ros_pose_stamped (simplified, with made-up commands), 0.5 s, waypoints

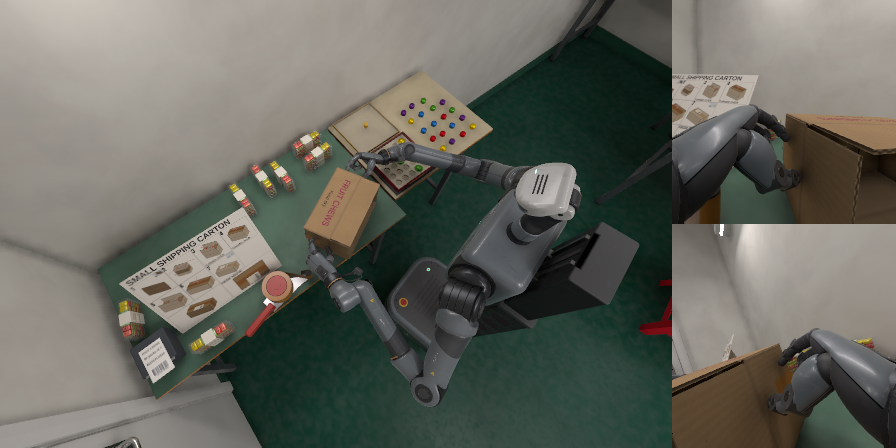R 610 2 906, -1 95 -32, 88 16 46, 29, tips 16 15 124, 26 77 125, 6 44 75, -13 40 67. L 515 307 903, 58 -59 -56, -81 -33 -49, 28, tips 17 -16 124, 26 -78 125, 6 -43 75, -13 -40 67. Base. Camera 208 538 1968, 27 -29 -92, -76 -65 -2
right_pose: {position: {x: 0.6096, y: 0.0016, z: 0.9064}, orientation: {x: -0.408, y: -0.701, z: -0.501, w: 0.302}}
right_gripper: {position: 0.0285}
right_thumb: {thumb_x: 0.0163, thumb_y: 0.0154, thumb_z: 0.1238}
right_index: {index_x: 0.0263, index_y: 0.0771, index_z: 0.1250}
right_middle: {middle_x: 0.0056, middle_y: 0.0439, middle_z: 0.0753}
right_ring: {ring_x: -0.0131, ring_y: 0.0402, ring_z: 0.0671}
left_pose: {position: {x: 0.5151, y: 0.3065, z: 0.9029}, orientation: {x: 0.669, y: -0.576, z: 0.468, w: 0.040}}
left_gripper: {position: 0.0281}
left_thumb: {thumb_x: 0.0167, thumb_y: -0.0160, thumb_z: 0.1236}
left_index: {index_x: 0.0264, index_y: -0.0779, index_z: 0.1251}
left_middle: {middle_x: 0.0056, middle_y: -0.0434, middle_z: 0.0746}
left_ring: {ring_x: -0.0131, ring_y: -0.0404, ring_z: 0.0667}
base: {forward: 0.0000, left: 0.0000, turn_left: 0.000}

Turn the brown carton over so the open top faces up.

right_pose: {position: {x: 0.6105, y: 0.0055, z: 0.9167}, orientation: {x: -0.443, y: -0.686, z: -0.462, w: 0.346}}
right_gripper: {position: 0.0281}
right_thumb: {thumb_x: 0.0171, thumb_y: 0.0159, thumb_z: 0.1239}
right_index: {index_x: 0.0261, index_y: 0.0765, index_z: 0.1252}
right_middle: {middle_x: 0.0056, middle_y: 0.0439, middle_z: 0.0754}
right_ring: {ring_x: -0.0131, ring_y: 0.0402, ring_z: 0.0672}
left_pose: {position: {x: 0.5196, y: 0.3011, z: 0.9157}, orientation: {x: 0.694, y: -0.566, z: 0.434, w: 0.095}}
left_gripper: {position: 0.0268}
left_thumb: {thumb_x: 0.0168, thumb_y: -0.0156, thumb_z: 0.1233}
left_index: {index_x: 0.0265, index_y: -0.0749, index_z: 0.1251}
left_middle: {middle_x: 0.0056, middle_y: -0.0434, middle_z: 0.0747}
left_ring: {ring_x: -0.0132, ring_y: -0.0404, ring_z: 0.0668}
